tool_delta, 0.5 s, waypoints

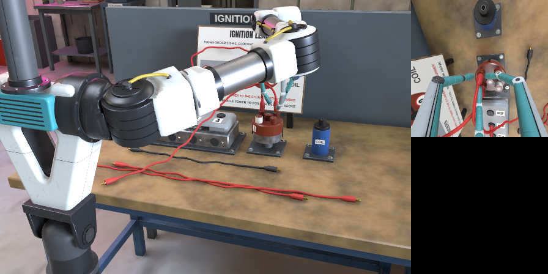R 221 534 1356, -4 98 21, -83 9 -55, 32, tips 0 -22 199, 19 11 199, -20 11 199. Base. Camera 699, -2 43 90, 100 4 0

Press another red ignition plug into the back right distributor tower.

R498500499500505500499t500500500i500500500m500499500 B500500500
